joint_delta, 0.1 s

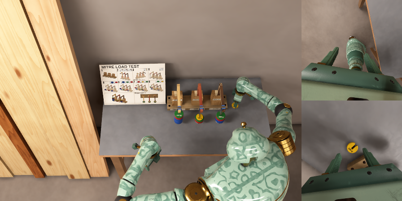R joints 44 47 -48 71 89 -97 8, 483 -415 69, 0 -1 -100, -58 81 -1, 66. L joints 93 71 -86 130 135 -117 -58, 332 300 312, -7 1 -100, 41 -91 -3, 78. Torso joints 422. Base. Camera -175 514 1961, 44 -21 -87, -50 -87 -5

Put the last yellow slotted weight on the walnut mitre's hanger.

R496473497455473532470500 L501499500500501499502500
